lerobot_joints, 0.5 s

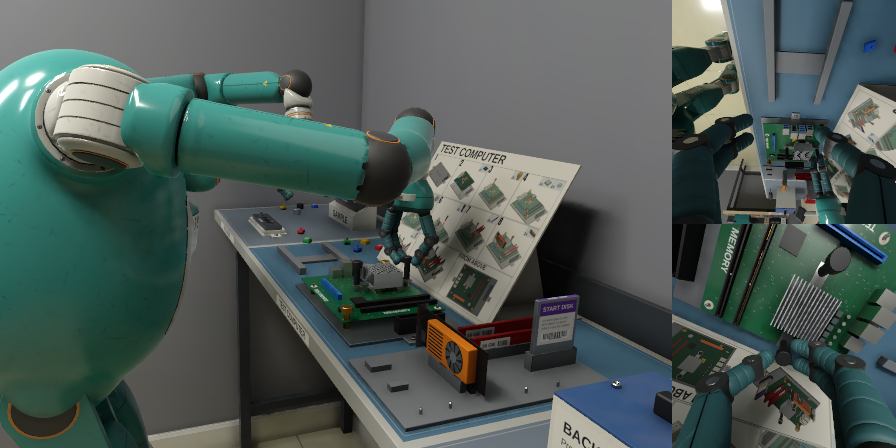R joints 83 34 -57 78 -104 98 119, 525 -74 926, 0 0 -100, -49 87 0, 18, tips 0 -19 145, 12 15 146, -12 17 147. L joints 80 76 -58 117 -72 74 58, 407 166 1012, 0 -38 -93, 100 0 0, 68, tips 0 43 145, 12 -42 147, -12 -42 147. Torso joints 476. Base. Camera 45 -966 1223, 35 91 -23, 94 -35 2
{"right_j1.pos": 82.6, "right_j2.pos": 33.6, "right_j3.pos": -57.4, "right_j4.pos": 78.3, "right_j5.pos": -103.6, "right_j6.pos": 98.2, "right_j7.pos": 118.7, "right_grip.pos": 14, "right_thumb_x.pos": 0.0, "right_thumb_y.pos": -19.1, "right_thumb_z.pos": 145.0, "right_index_x.pos": 11.5, "right_index_y.pos": 15.0, "right_index_z.pos": 146.2, "right_middle_x.pos": -11.5, "right_middle_y.pos": 16.6, "right_middle_z.pos": 146.6, "left_j1.pos": 79.8, "left_j2.pos": 76.2, "left_j3.pos": -58.4, "left_j4.pos": 116.8, "left_j5.pos": -72.0, "left_j6.pos": 73.8, "left_j7.pos": 57.6, "left_grip.pos": 54, "left_thumb_x.pos": 0.0, "left_thumb_y.pos": 43.2, "left_thumb_z.pos": 145.3, "left_index_x.pos": 11.5, "left_index_y.pos": -41.6, "left_index_z.pos": 146.6, "left_middle_x.pos": -11.5, "left_middle_y.pos": -41.8, "left_middle_z.pos": 146.5, "t1.pos": 475.8, "forward.pos": 0.0, "left.pos": 0.0, "turn_left.pos": 0.0}

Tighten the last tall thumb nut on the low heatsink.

{"right_j1.pos": 85.1, "right_j2.pos": 34.5, "right_j3.pos": -61.7, "right_j4.pos": 77.5, "right_j5.pos": -100.4, "right_j6.pos": 95.6, "right_j7.pos": 57.7, "right_grip.pos": 16, "right_thumb_x.pos": 0.0, "right_thumb_y.pos": -19.0, "right_thumb_z.pos": 145.3, "right_index_x.pos": 11.5, "right_index_y.pos": 17.7, "right_index_z.pos": 146.2, "right_middle_x.pos": -11.5, "right_middle_y.pos": 17.8, "right_middle_z.pos": 146.6, "left_j1.pos": 79.8, "left_j2.pos": 76.2, "left_j3.pos": -58.4, "left_j4.pos": 116.8, "left_j5.pos": -71.9, "left_j6.pos": 73.8, "left_j7.pos": 57.6, "left_grip.pos": 54, "left_thumb_x.pos": 0.0, "left_thumb_y.pos": 43.4, "left_thumb_z.pos": 145.3, "left_index_x.pos": 11.5, "left_index_y.pos": -41.6, "left_index_z.pos": 146.5, "left_middle_x.pos": -11.5, "left_middle_y.pos": -42.6, "left_middle_z.pos": 146.5, "t1.pos": 475.8, "forward.pos": 0.0, "left.pos": -0.1, "turn_left.pos": 0.0}
